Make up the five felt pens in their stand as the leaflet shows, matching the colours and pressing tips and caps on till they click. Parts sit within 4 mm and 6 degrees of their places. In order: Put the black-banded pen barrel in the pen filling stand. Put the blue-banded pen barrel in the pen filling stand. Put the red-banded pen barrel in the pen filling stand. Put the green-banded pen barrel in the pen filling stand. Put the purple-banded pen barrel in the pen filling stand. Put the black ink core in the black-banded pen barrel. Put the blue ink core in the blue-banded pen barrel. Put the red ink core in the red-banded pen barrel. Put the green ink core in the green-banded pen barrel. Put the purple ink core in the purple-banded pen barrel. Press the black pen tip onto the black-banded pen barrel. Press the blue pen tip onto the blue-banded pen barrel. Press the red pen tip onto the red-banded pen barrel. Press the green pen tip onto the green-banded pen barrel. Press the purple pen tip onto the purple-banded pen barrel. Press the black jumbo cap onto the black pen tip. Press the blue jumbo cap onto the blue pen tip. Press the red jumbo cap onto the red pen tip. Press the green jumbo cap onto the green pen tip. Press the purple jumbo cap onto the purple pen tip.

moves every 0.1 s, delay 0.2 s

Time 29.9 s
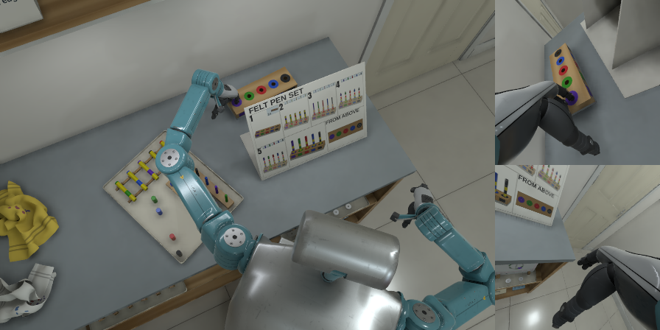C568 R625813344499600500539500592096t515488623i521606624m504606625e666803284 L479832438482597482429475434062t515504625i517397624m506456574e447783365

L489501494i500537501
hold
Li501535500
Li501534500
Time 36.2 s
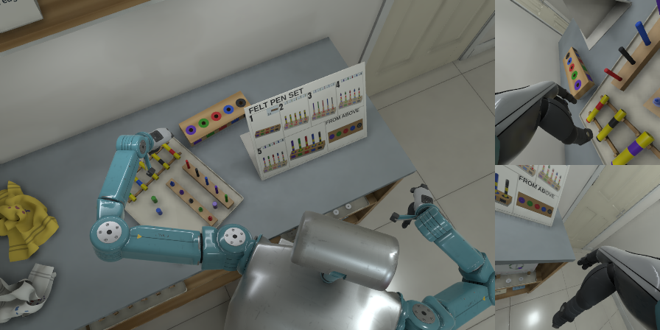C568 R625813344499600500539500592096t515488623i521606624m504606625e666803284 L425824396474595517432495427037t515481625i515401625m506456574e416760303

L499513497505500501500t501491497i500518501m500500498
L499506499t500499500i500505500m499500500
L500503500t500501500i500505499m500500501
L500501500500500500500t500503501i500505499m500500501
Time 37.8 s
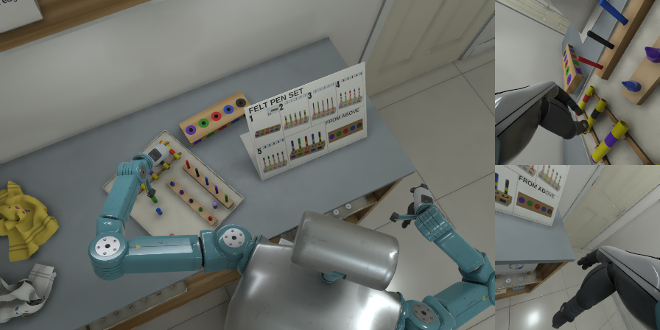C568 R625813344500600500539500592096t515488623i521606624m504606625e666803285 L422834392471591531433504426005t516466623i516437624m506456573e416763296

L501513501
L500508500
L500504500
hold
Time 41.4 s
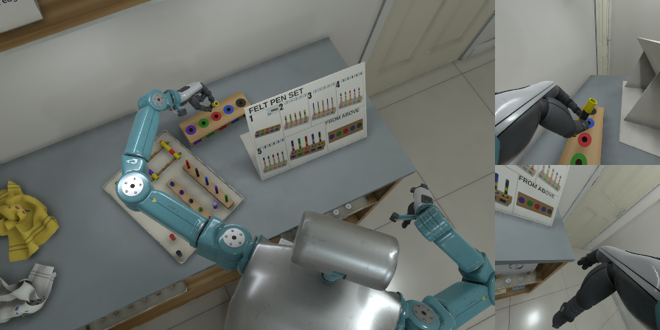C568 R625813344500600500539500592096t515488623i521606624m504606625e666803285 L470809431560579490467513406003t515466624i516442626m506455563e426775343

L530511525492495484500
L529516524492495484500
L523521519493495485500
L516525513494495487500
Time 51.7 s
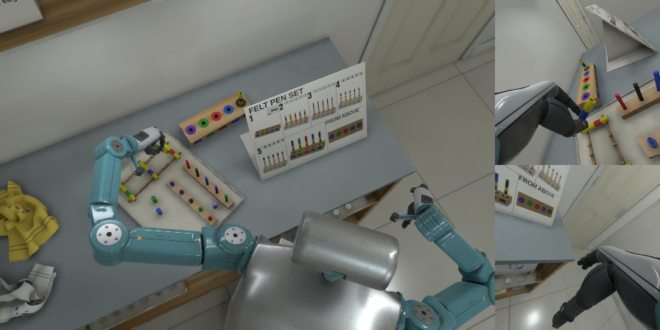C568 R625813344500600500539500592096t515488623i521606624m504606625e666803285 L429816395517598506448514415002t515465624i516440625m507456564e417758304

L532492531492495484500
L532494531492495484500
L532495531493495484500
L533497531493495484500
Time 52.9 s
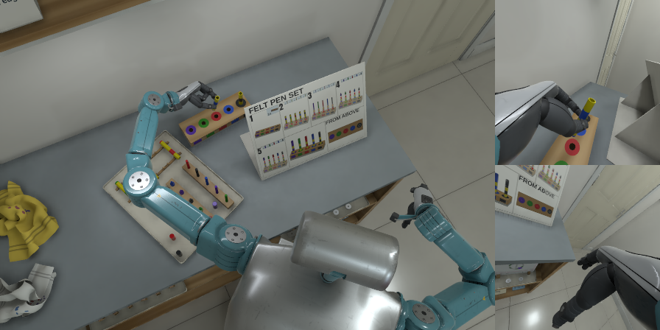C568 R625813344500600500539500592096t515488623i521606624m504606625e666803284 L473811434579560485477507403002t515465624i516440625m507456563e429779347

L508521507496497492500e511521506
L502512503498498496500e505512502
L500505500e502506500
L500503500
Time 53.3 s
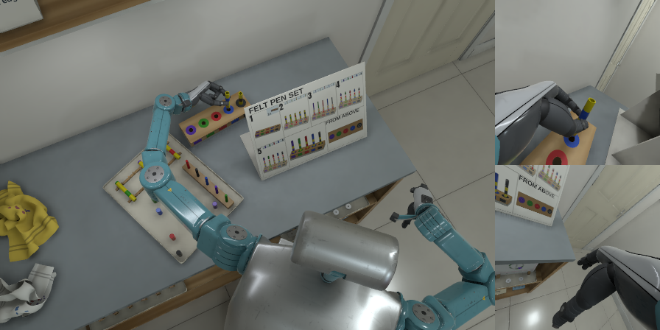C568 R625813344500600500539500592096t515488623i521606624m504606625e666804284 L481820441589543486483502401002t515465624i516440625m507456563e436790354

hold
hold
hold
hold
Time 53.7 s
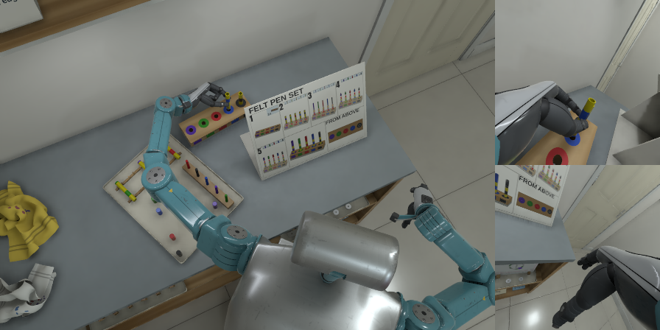C568 R625813344500600500539500592096t515488623i521606624m504606625e666803284 L481821441590542486484502401002t515465624i516440625m507456563e437791354

L500500500
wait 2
L500500500499500500500
L500501499498500501500
L500502499498500502500
L500504499
L500505500
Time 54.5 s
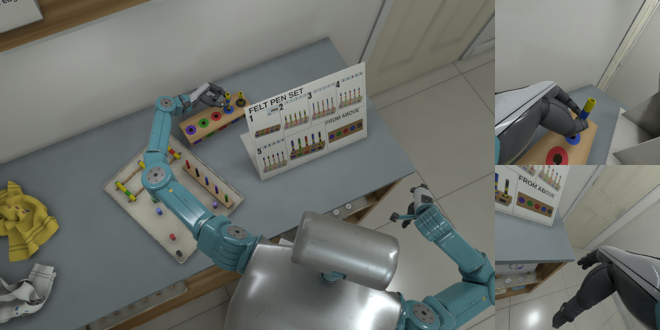C568 R625813344500600500539500592096t515488623i521606624m504606625e666803284 L481822441589543486484500401002t515465624i516440625m507456563e437791354

L500506500
L500505500e502506500
hold
hold
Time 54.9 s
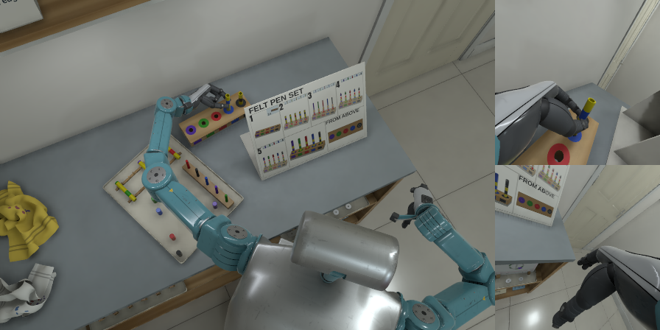C568 R625813344500600500539500592096t515488623i521606624m504606625e666803284 L481824441589544485484499401002t515465624i516440625m507456563e437792354

hold
L500506500
L500512500e505510501
L500514500e506512501
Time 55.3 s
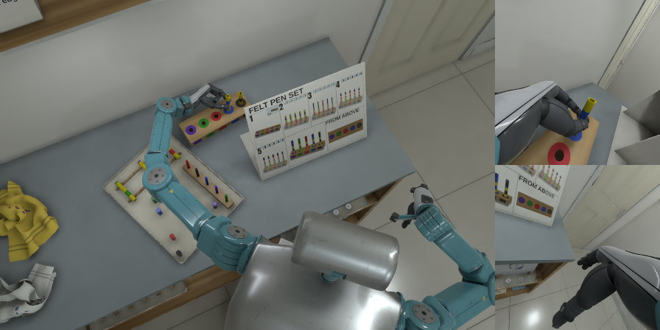C568 R625813344500600500539500592096t515488623i521606624m504606625e666803284 L481824441589544486484499401002t515465624i516440625m507456563e438793354

L500511500t500494498i501506498e505509501
L500506500t500498499i500502499e503506501
L500503500t500501500i500499500e502504500
Lt500501500i500499500e501502500
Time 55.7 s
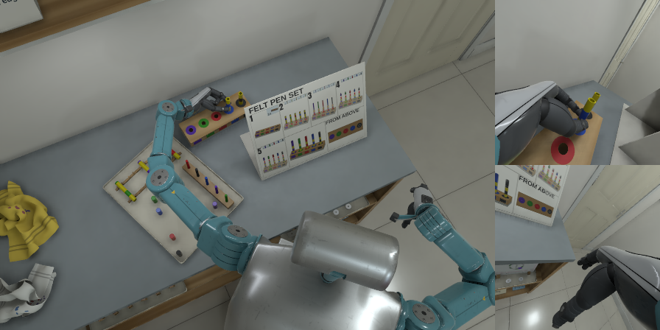C568 R625813344500600500539500592096t515488623i521606624m504606625e666803284 L481829441589544485484499401002t515465624i516440625m507456563e440797354

L500500500t500502500i500498500
Lt501502500i500498500
L499500500t501506500i500495500m500500502
L495497501i500497500m500501505
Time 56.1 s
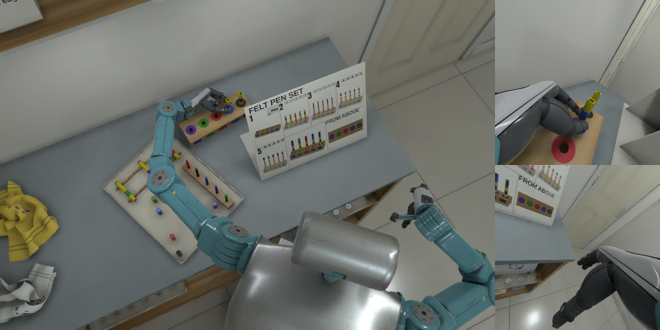C568 R625813344500600500539500592096t515488623i521606624m504606625e666803284 L481830441589544485484499401005t515467624i516438625m507456563e440798354

L490494502501501501500t500504500m500501504
L486492502503502506500m499501507
L483491500505503510500
L479488498507504513500m500500505
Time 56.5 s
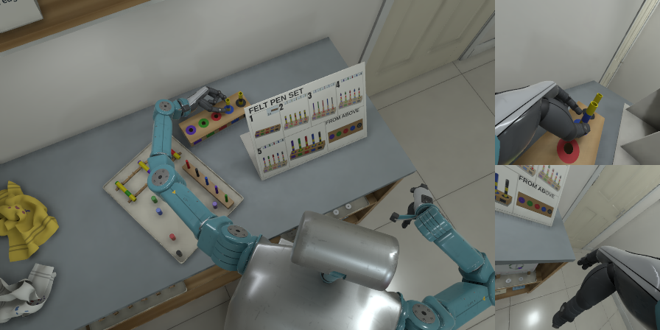C568 R625813344500600500539500592096t515488623i521606624m504606625e666803284 L478828441588545485483500401012t515472624i516434625m507457567e441797355

L477487495508505515500m500500502
L477488492508505516500m500500502
L477489489508505516500m500499502
L477491487509505516500
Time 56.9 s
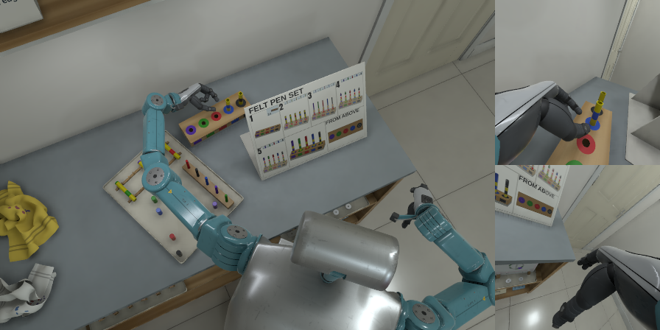C568 R625813344500600500539500592096t515488623i521606624m504606625e666803284 L469824440576563486477506403012t515472624i516434625m506457573e438792355

L478491485509505516500
L479492483508505516500
L480494482508506516500
L481495481508506516500
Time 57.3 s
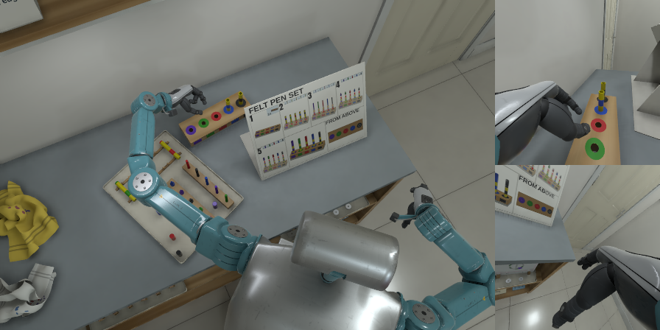C568 R625813344500600500539500592096t515488623i521606624m504606625e666803284 L457821433555583491467512407012t515472624i516434625m506456574e428782345

L482496480508505516500
L483497479509505516500
L483499478509505516500
L483501478508505515500
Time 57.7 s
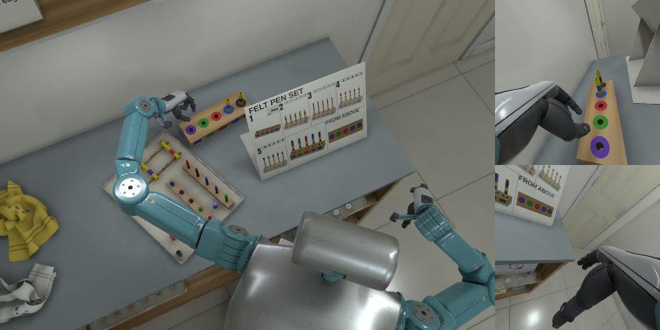C568 R625813344500600500539500592096t515488623i521606624m504606625e666803284 L450820426536593497457514411012t515472624i516434625m506456574e423772338

L484502477508505515500
L485503477508505516500
L485505477508505516500
L486508477508506516500
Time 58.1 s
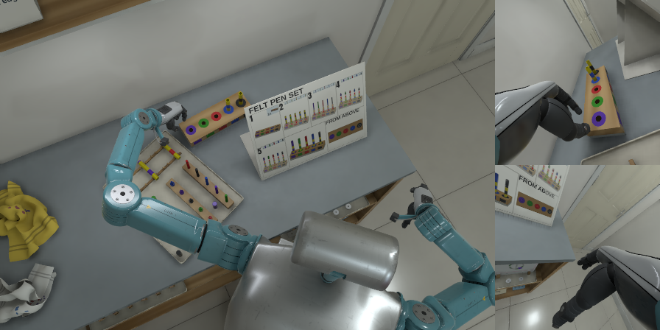C568 R625813344500600500539500592096t515488623i521606624m504606625e666803284 L442820417513599508448514416012t515472624i516434625m506456574e421757328

L487511477508506516500
L488515479508505516500
L490518481508505515500
L494520486507504514500
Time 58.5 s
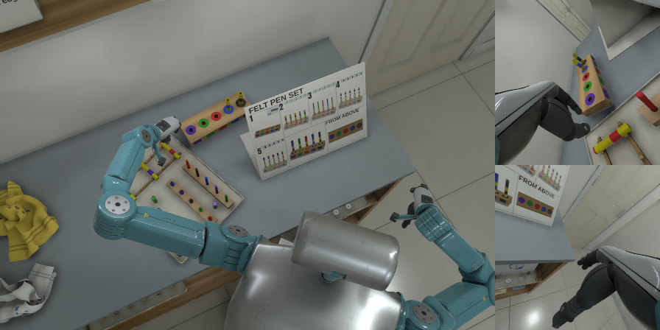C568 R625813344500600500539500592096t515488623i521606624m504606625e666803284 L435824408490598520438510422012t515472624i516434625m506456574e420749318

L497518492506504512500
L499514496504503508500
L500508498502501504500
L500504499
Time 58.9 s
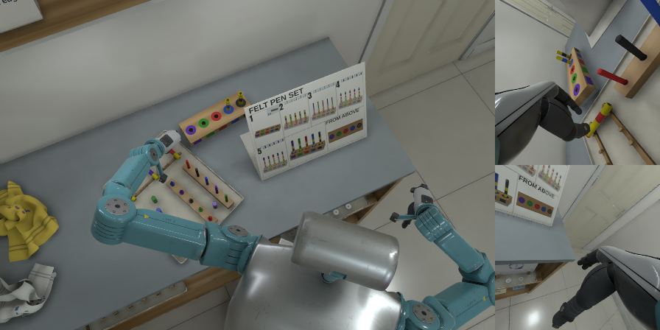C568 R625813344500600500539500592096t515488623i521606624m504606625e666803284 L432832403474592531432505427012t515472624i516434625m506456574e421746314

L501502500
hold
hold
L500500500
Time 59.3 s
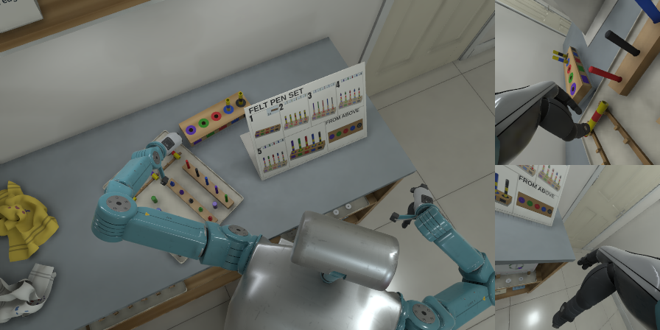C568 R625813344500600500539500592096t515488623i521606624m504606625e666803284 L432833403472591531432504427012t515472624i516434625m506456574e421746316

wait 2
L500507500
L499515500
L499517500
L500514500
L500509500
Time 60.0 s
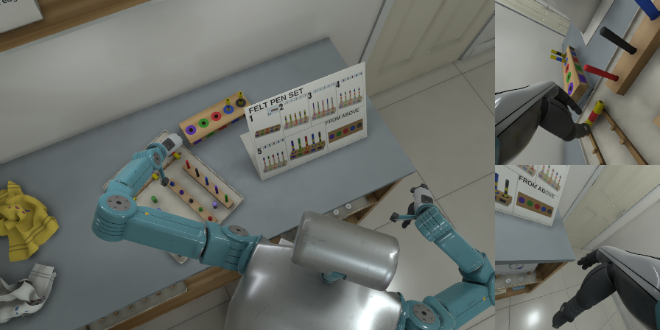C568 R625813344500600500539500592096t515488623i521606624m504606625e666803284 L432837403472591531432504427012t515472624i516434625m506456574e421748317

L500505500
hold
hold
Lt500498500i500502500
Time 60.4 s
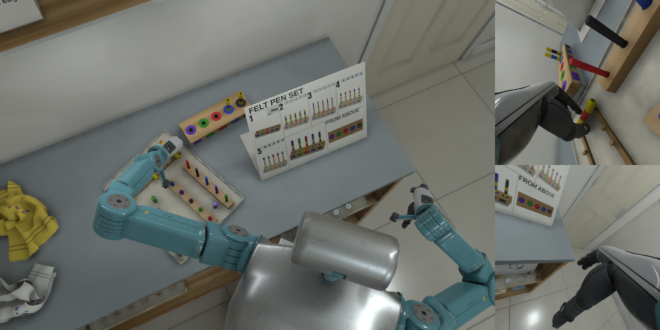C568 R625813344500600500539500592096t515488623i521606624m504606625e666803284 L432841403472591531432504427012t515472624i516434625m506456574e420750318

Lt500495500i500505500
hold
Lt500496500i500505500
Lt500496500i500505500
Lt500496500i501505500
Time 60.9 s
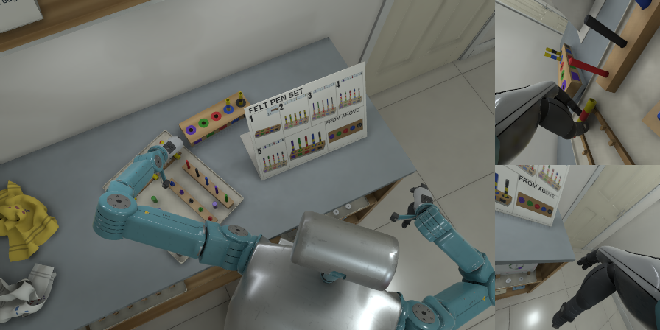C568 R625813344500600500539500592096t515488623i521606624m504606625e666803284 L432841403472591531432504427006t515468624i516438625m506456574e420751318

Lt500499499i500502499
Lt500495498i501506498m500500498
Lt501492497i501509496m500500497
Li501508497
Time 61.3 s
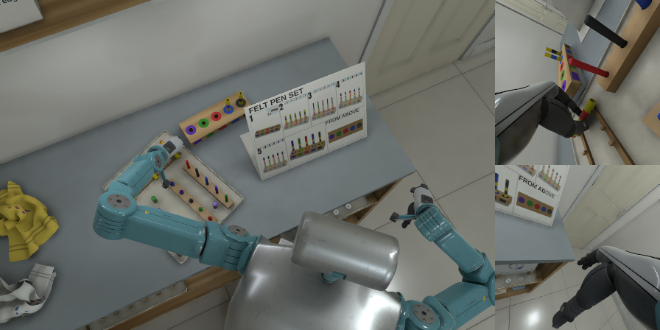C568 R625813344500600500539500592096t515488623i521606624m504606625e666803284 L432841403472591531432504427004t515467624i516440626m506456574e420750318

L500499500t501491498m500500497
L500494500i501508498m500500497
L500489501499500499500m500500497
L501485502497499495500m500500497
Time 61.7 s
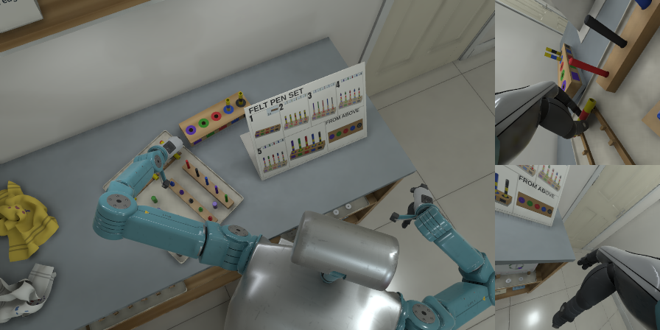C568 R625813344500600500539500592096t515488623i521606624m504606625e666803284 L432841403472591531432504427003t515466624i516441625m507456571e420750318

L502481504495497490500
L504479506493496486500t501492498m500500497
L507478509492496484500
L510479511492495484500
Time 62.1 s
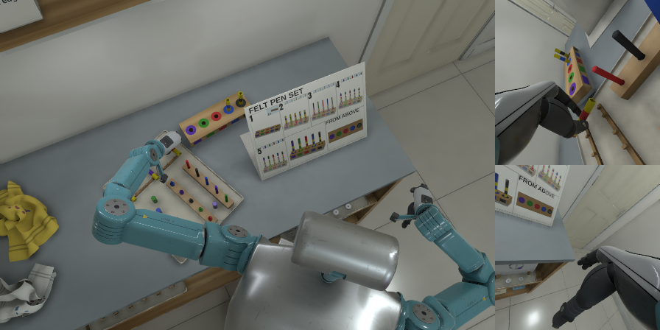C568 R625813344500600500539500592096t515488623i521606624m504606625e666803284 L433834404480595526435507425003t515466624i516441625m507456568e420750315

L511480512492495484500m500500497
L513482513492495483500
L514484514492495483500
L514486515492496484500
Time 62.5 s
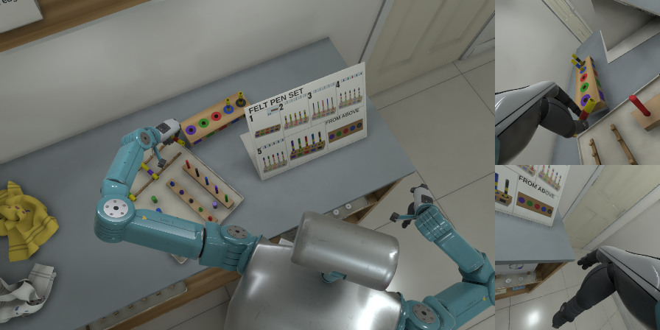C568 R625813344500600500539500592096t515488623i521606624m504606625e666803284 L439824408506599512444513418003t515466624i516441625m507456564e419755318

L515487515492496484500
L516488516492495484500
L516489516492495484500
L516491516492495484500
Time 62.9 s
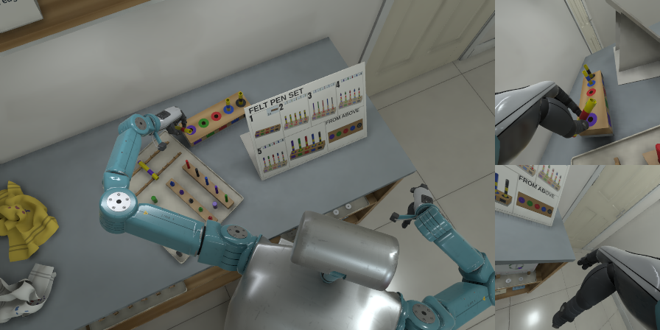C568 R625813344500600500539500592096t515488623i521606624m504606625e666803284 L445819414526597503451515414003t515466624i516441625m507456564e419759323

L517492516492495484500
L517494516491495484500
L517495516492495484500
L518497517492495484500
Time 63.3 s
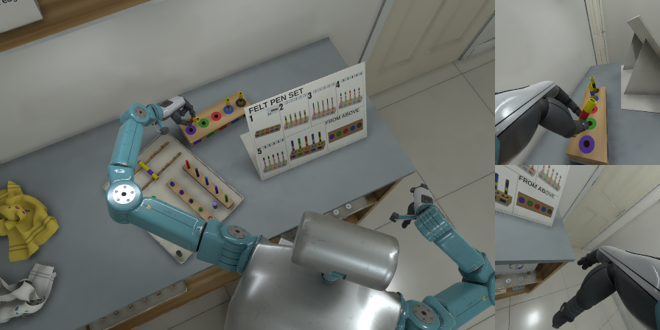C568 R625813344500600500539500592096t515488623i521606624m504606625e666803284 L453814420548587494462515409003t515466624i516441625m507456564e421765331

L519498517492495484500
L519501517492495483500
L518504516492495483500
L517509515492495484500
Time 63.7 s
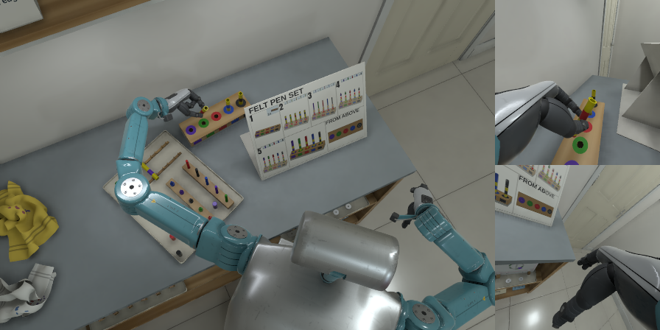C568 R625813344500600500539500592096t515488623i521606624m504606625e666803284 L461813427568572488472511405003t515466624i516441625m507456564e424774339

L515514514492495485500
L511517510493496486500
L506518506494497488500
L502513502496497492500e505517504
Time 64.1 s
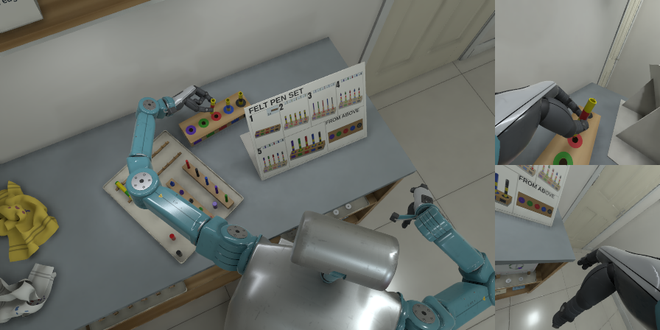C568 R625813344500600500539500592096t515488623i521606624m504606625e666803284 L469817434585550486481505402003t515466624i516441625m507456564e430784347

L501508501498498496500
L500505500
L500502500
hold
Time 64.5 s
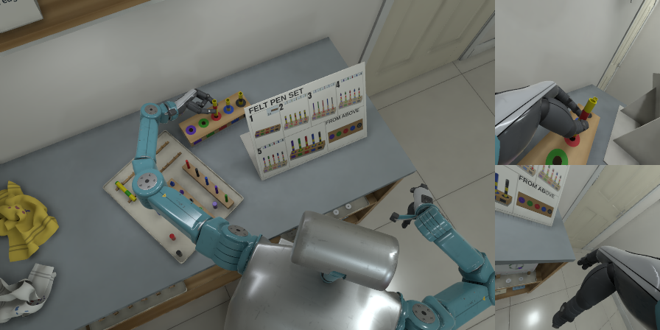C568 R625813344500600500539500592096t515488623i521606624m504606625e666803284 L470821434589543486484502401003t515466624i516441625m507456564e431789348

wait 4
L500501500
L500502500499500499500
L500503499
L500504499499500500500e501507500
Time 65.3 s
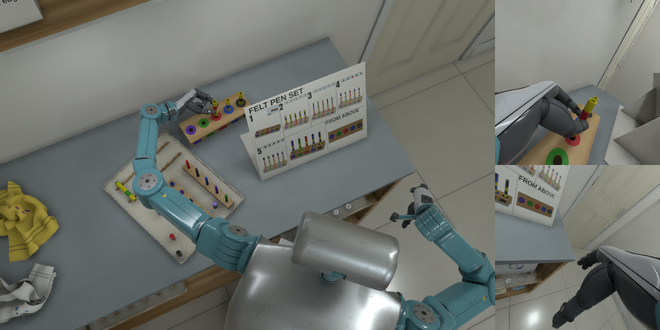C568 R625813344500600500539500592096t515488623i521606624m504606625e666803284 L470821434589543486484502401003t515466624i516441625m507456564e432789348

L500506500e502507500
L500507500
L500504500
L500502500
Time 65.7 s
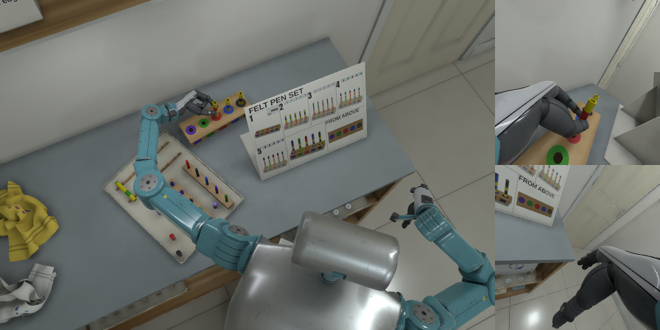C568 R625813344500600500539500592096t515488623i521606624m504606625e666803284 L470823434590542486484501401003t515466624i516441625m507456564e432791348

hold
hold
L500506500
L500513500e505512502
